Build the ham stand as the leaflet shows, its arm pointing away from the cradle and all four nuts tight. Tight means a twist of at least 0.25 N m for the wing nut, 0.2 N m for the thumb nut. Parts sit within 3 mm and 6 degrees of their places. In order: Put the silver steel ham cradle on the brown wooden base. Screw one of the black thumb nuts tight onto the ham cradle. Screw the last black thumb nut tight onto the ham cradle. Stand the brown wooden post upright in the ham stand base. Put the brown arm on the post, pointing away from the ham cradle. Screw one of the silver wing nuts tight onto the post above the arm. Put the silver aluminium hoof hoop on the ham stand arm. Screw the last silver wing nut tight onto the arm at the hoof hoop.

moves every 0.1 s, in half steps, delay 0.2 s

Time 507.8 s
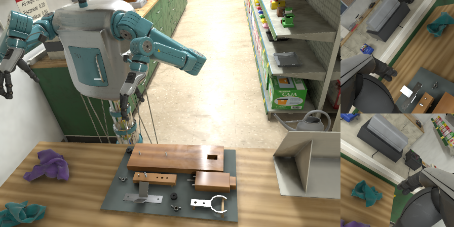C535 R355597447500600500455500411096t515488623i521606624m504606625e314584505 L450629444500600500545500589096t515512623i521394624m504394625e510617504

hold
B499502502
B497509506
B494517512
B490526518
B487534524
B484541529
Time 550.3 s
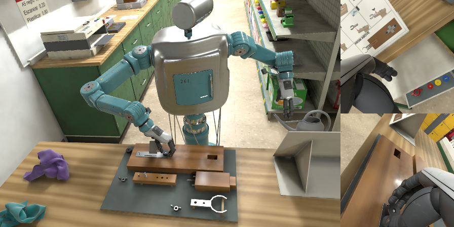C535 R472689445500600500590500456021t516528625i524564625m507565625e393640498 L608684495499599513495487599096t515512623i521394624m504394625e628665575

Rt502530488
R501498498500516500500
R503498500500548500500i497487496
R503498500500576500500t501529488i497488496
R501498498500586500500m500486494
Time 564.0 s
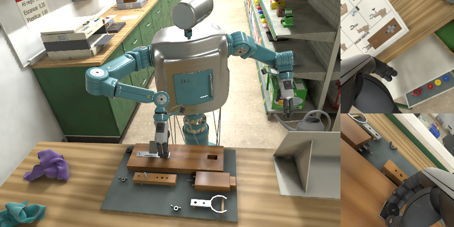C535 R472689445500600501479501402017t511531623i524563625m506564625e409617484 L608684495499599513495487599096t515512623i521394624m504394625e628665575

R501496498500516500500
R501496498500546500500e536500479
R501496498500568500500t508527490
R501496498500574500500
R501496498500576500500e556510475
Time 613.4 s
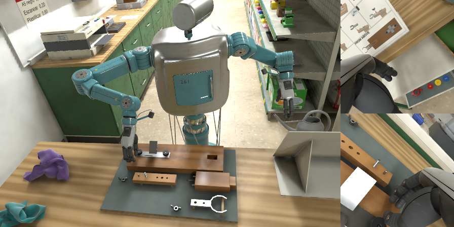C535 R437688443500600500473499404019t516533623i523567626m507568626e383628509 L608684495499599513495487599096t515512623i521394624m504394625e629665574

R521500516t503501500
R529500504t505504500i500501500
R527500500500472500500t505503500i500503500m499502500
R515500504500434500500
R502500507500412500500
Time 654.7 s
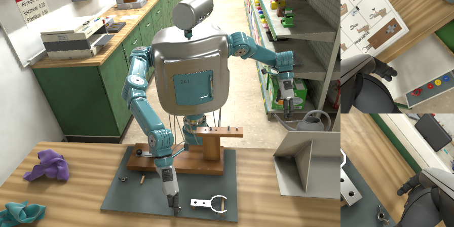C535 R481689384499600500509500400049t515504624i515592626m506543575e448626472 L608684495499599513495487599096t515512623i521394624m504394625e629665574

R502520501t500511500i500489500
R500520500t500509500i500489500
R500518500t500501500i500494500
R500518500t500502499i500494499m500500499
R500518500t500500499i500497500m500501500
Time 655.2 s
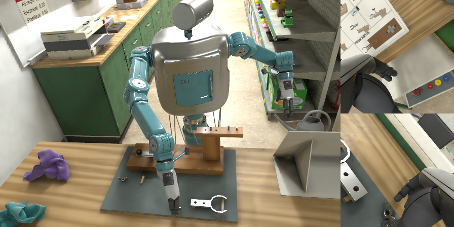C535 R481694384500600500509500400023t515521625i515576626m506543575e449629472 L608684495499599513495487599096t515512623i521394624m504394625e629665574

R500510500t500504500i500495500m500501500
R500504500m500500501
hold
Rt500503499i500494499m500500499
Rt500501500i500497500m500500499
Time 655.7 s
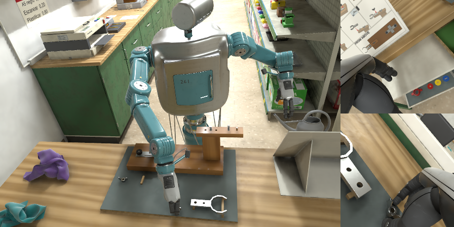C535 R481698384500600500509500400016t515525624i515569626m506544574e450631472 L608684495499599513495487599096t515512623i521394624m504394625e629665574

Rt500504500i500495500
Ri500496500m500500501
Rt500504500i500495500
Rt500504500i500495500
Rt500504500i501495500
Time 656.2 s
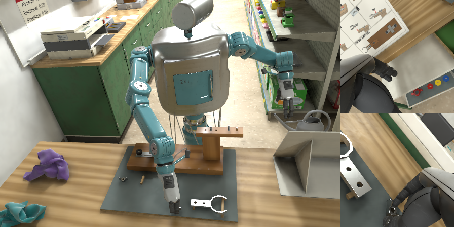C535 R481698384500600500509500400009t515529624i515563626m506544574e450631472 L608684495499599513495487599096t515512623i521394624m504394625e629665574

Rt500504500
Rt500502499i501496499
Rt500507498i501491497m500500497
Rt501512496i502487495
Rt501513496m500500497
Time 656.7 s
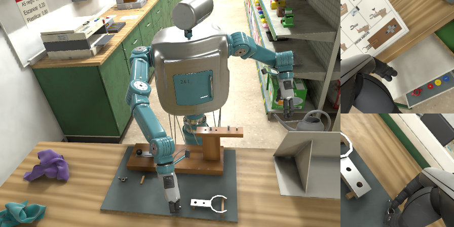C535 R481698384499600500509500400005t515532625i516559626m506544574e450631472 L608684495499599513495487599096t515512623i521394624m504394625e629665574

Rt502514496i502488496m500500497
Rm500500497
Rm500500497
Ri502487495m500500497
hold
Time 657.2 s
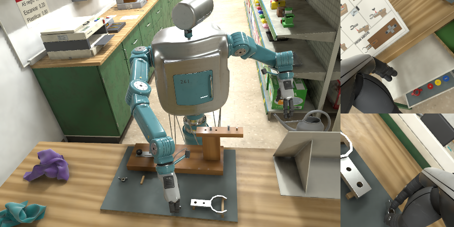C535 R481698384500600500509500400003t515533624i516558625m506544570e450631472 L608684495499599513495487599096t515512623i521394624m504394625e629665574

Rm500500497
R500486500
R500464500m500500497
R504440505501492498500
R510430513501474498500e463448500
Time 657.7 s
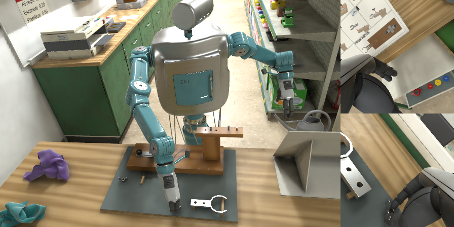C535 R481697384499600500509500400003t515533624i517558625m506544566e450631472 L608684495499599513495487599096t515512623i521394624m504394625e629665574

R518430523500458500500m500501498
R525438534500446500500
R530444543501440498500
R532450547501438498500
R536456549501436498500
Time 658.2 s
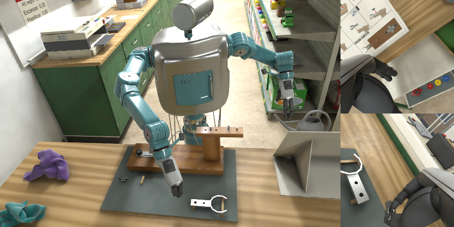C535 R484680388500600500535500406004t515533624i517558625m506545563e440619473 L608684495499599513495487599096t515512623i521394624m504394625e629666574

R537460550502436501500
R539462552502438501500e502496501
R540462553503438500500e513492500
R540460553503436500500
R539462552501436498500
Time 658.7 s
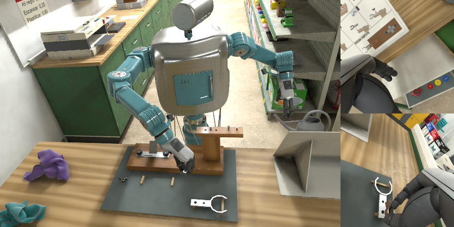C535 R494668401500600499580500440004t515533624i517558625m506545562e434618474 L608684495499599513495487599096t515512623i521394624m504394625e629665574

R540462553501438498500
R538462553502438501500
R539460552502438501500
R540460553502438501500
R540462553502438501500t503513496i501488496
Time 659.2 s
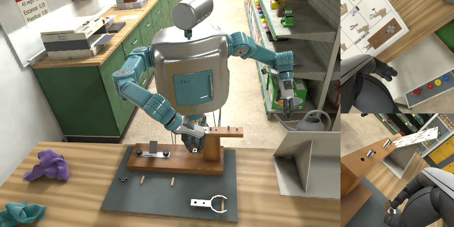C535 R504658415500600499600500494004t515533624i517558625m506545562e442616473 L608684495499599513495487599096t515512623i521394624m504394625e629665574

R539462552502438501500
R536466549502442501500
R531472546502450501500
R524480538500462500500e581484526
R513492522500480500500e539492514
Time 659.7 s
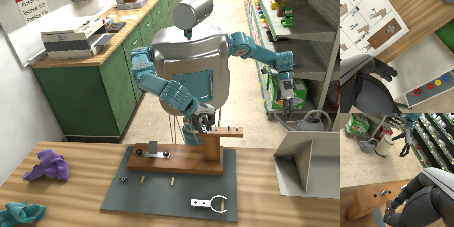C535 R514648428500600500588500548004t517533624i516558625m506545562e464612475 L608684495499599513495487599096t515512623i521394624m504394625e629665574

R502498507
R499500502
hold
hold
R504508501500506503500e455506486
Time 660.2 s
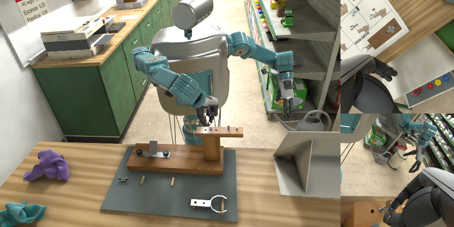C535 R517645433501600500578500563004t517533624i516558626m506545562e474610478 L608684495499599513495487599096t515512623i521394624m504394625e629665574

R510512510500512503500e415510476
R511516516500514500500
R511510516500514497500
R509508512t500513496
hold
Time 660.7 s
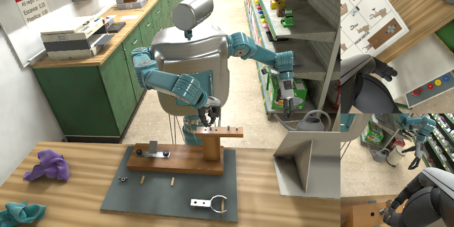C535 R519647435499600500582501557004t517533624i516558626m506545562e462611474 L608684495499599513495487599096t515512623i521394624m504394625e629666574

hold
hold
hold
R500502497
R500506497
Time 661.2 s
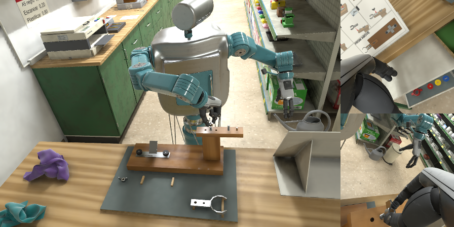C535 R520648437500600500584500554003t516533624i516558626m506545562e458612474 L608684495499599513495487599096t515512623i521394624m504394625e629666574

R500508500
R500508500
R500506500
R500504500
R500504500
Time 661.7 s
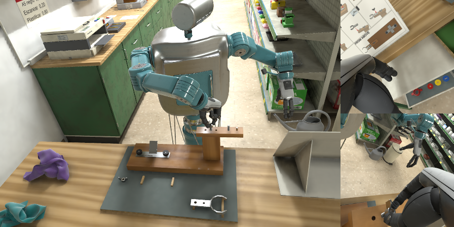C535 R520650436500600500584500554003t516533624i516558626m506545562e458613474 L608684495499599513495487599096t515512623i521394624m504394625e629666574

R500506500
R500508500
R500508500
R500508500
R500508500
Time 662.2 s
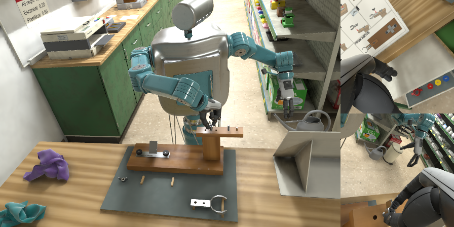C535 R520651436500600500584500554003t516533624i516558626m506545562e458614473 L608684495499599513495487599096t515512623i521394624m504394625e629666574

R500508500
R500506500
hold
R500500500
R501500498
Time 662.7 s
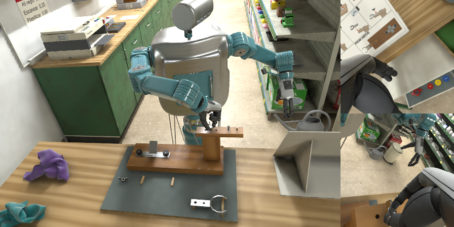C535 R520653436500600500584500554003t516533624i516558626m506545562e457615473 L608684495499599513495487599096t515512623i521394624m504394625e629665574

hold
hold
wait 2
R500500500500536500500
R500500500500574500500
R496500499498592499500e392480504
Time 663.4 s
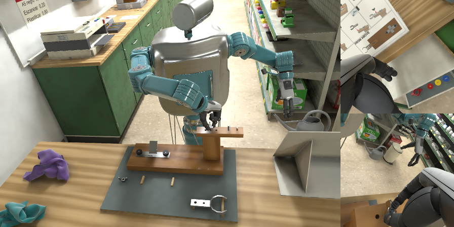C535 R520652436500600500585500552003t516533624i516558626m506545562e457615473 L608684495499599513495487599096t515512623i521394624m504394625e629666574

R498500499498596499500e411458516
R502500501500598497500t501509498i501491497e438430523
R499500502500596497500t501503499i501497499e467410530 Le500502500
R497500500500590497500t501500500i500501500
R497500500501588498500t502499500i500502500
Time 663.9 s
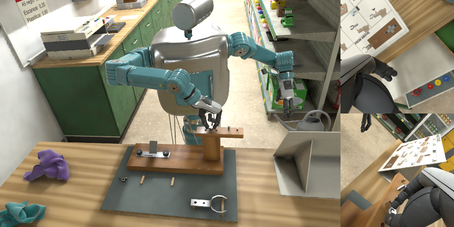C535 R520653436499600500596501471004t514532624i516558625m506545562e435606475 L608684495499599513495487599096t515512623i521394624m504394625e629665574

R499498502501590498500t501498500i499502500e544414535
R500498500500592500500e554440525
R502498501500600500500e565468514
R501500498498610499500t500501500e582486507
R501498498498616499500e593500502
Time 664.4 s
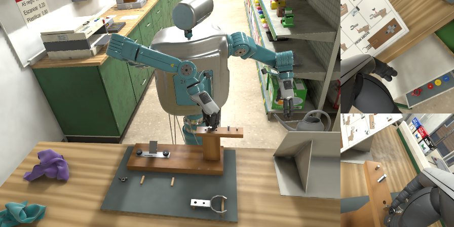C535 R519653437499600501544501410008t514530624i515562626m506545562e441585483 L608684496499599513495487599096t515512623i521394624m504394625e629665574

R502498501500618500500e596524495
R503500502500618500500e593564480
R502500501500618500500e590594473
R502500501500612500500t502502499e589602482 Le499502502
R499502504502604501500
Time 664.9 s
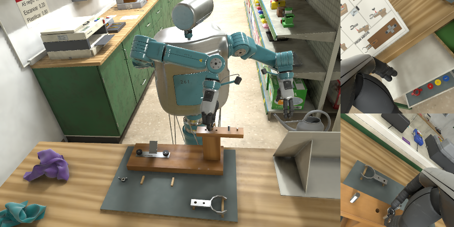C535 R520652436501600499444500417008t513530624i515562626m506545562e463589483 L608684495499599513495487599096t515512623i521394624m504394625e629666574

R498506506504582501500t503499499i500503499m500500501
Rt503492500i500511499m500500502e544512518
R499502502502492501500t503485500i500518498m500499507e494496498
R500500500500446500500t503484500i500517499m500499505e444484478
R500502500500414500500t500492500i500506500m500499508
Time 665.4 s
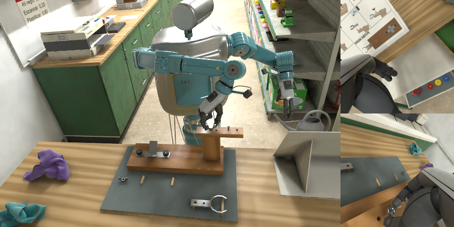C535 R520652436500600500405500468015t515526624i515568625m506545564e483605483 L609684495499599513495487599096t515512623i521394624m504394625e629666574

R499500502500396500500t499499500i500499501
R499500502501386498500m500500505
R500500500501382498500t499502501e381510478
R500500500500380500500
R500500500502380501500
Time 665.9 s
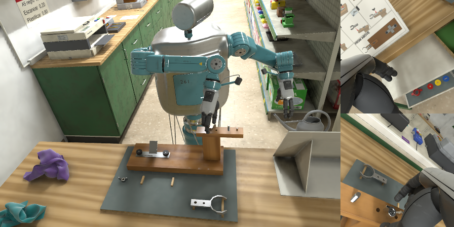C535 R520652436500600500462500407028t516517624i515577625m506544573e461600477 L608684495499599513495487599096t515512623i521394624m504394625e629666574

R502500501503380500500
R500502500501386498500e424538501
R498502499501394498500
R498500499501398498500
R501502498501400498500
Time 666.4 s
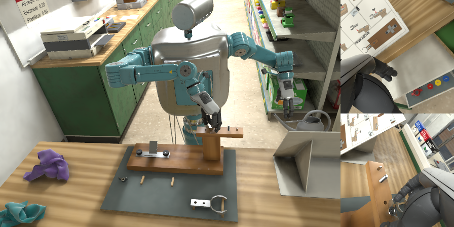C535 R520652437499600499563500422028t515517625i515577625m506544574e435608475 L608684495499599513495487599096t515512623i521394624m504394625e629666574

R500500497501400498500
R501500498502396501500
R500500500500390500500t500502499i500499500
R500502503494388498500t500507499i500493500
R498502503486390495500t500512500i500489500
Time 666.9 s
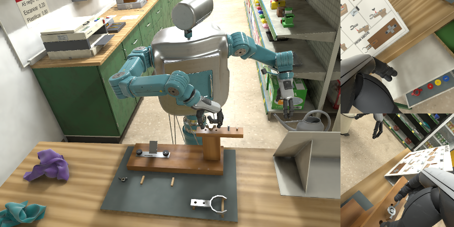C535 R519652436499600500600501504027t515518625i515577625m506544574e438619473 L608684495499599513495487599096t515512623i521394624m504394625e629666574

R500500503489424494500i500489500
R500500503494468498500t500501500i500499500
Rt500505499i500494499m500500499
Rt500503500i500497500m500500501
Rt500503499i500496499m500499500
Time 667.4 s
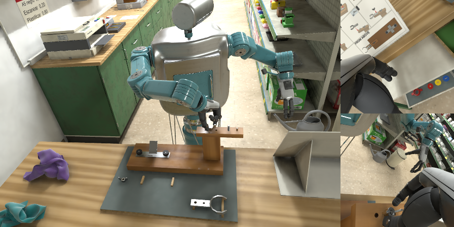C535 R520652437506600495577499564013t515527624i515567625m506544574e456620473 L608684495499599513495487599096t515512623i521394624m504394625e629666574

R501500498500508503500t500507498i501493498m500500498
R501500496508544506500t499500500i500501500m499500500
R501500496513582510500t500504500i500497500m500500499e432504497
R500500497509602504500t501508498i501493498m500500497
R500500500503606500500t501511497i501490497
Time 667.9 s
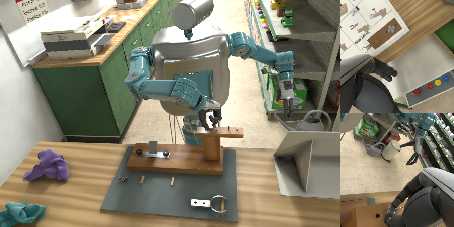C535 R520652436501600497589500546006t515531624i516562624m506544573e454620472 L609684495499599513495487599096t515512623i521394624m504394625e629666574

R500500500501604498500i501490497m500500497e422478511
R500498500500600497500i501491498m500500497
R500498500500598497500t502508498i501492498m500500497
R500500500500598497500t502507498i501493498m500500497
R500500500500602500500t502506499i501495499m500500497
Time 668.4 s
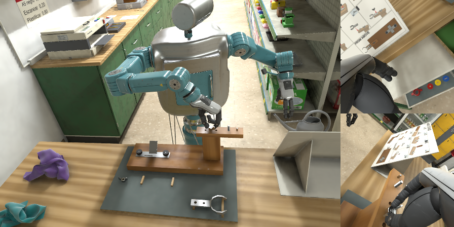C535 R519652436499600500590501456003t514533623i516560625m506544569e434616474 L608684495499599513495487599096t515512623i521394624m504394625e629666574

R500500500500608500500t501504499i500497499m500500497e546452502
R502500501498610499500t501502500i500498500m500501498
R500500500498610499500t501501500i500499500m500501500
R501500498501608498500t501501500m500500502e592478504
R501500498500608500500m500499504
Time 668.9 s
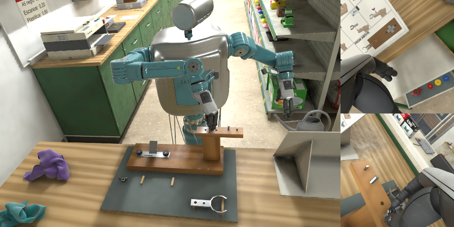C535 R519652436500600501516501401005t514533624i516561625m507544565e441605475 L608684495499599513495487599096t515512623i521394624m504394625e629666574

R500500500500610500500i500499500m500499504
R502500501500610500500t502501500i499500500m500500504
R502500501500606500500
R500502503502602501500m500500502e609510534
R500500503500574500500t501500500i500501500m500500502e582496534
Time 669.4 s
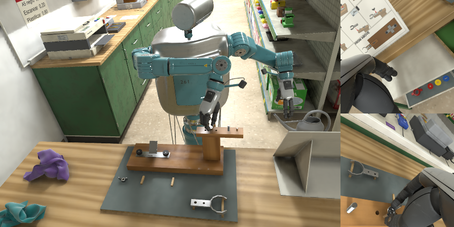C535 R519652436501600500426501432005t514532624i515561625m507544570e466604477 L608684495499599513495487599096t515512623i521394624m504394625e629666574

R502498501t501494500i500507500
R500500500500482500500t501488500i500512500m499500502
R498502499502438501500t501487500i499513500m499500502
R498500499500410500500i500509500e410480470
R500500500500394500500i500504500
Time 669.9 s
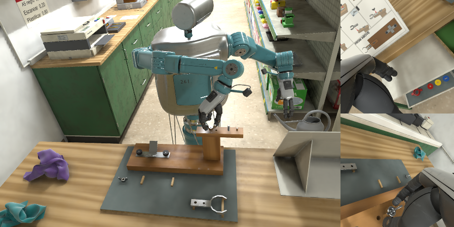C535 R520652436501600500410501457017t515524624i515570625m506544572e480604482 L608684495499599513495487599096t515512623i521394624m504394625e629666574

R500500500501384498500m500500501
R500498500501380498500e385494486
R500500503501380498500
R502500501501380498500e395520496
R500502500501382498500
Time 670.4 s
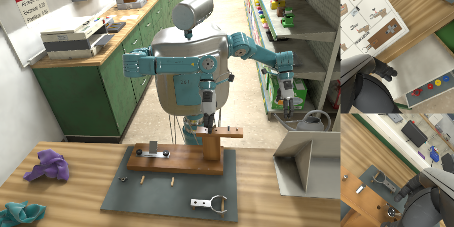C535 R519652436500600501488501401027t515518624i515576625m506543574e453601476 L608683495499599513495487599096t515512623i521394624m504394625e629666574

R498502499501388498500
R498502499501394498500
R500500497501400498500
R502500497501402498500
R501500498500402500500
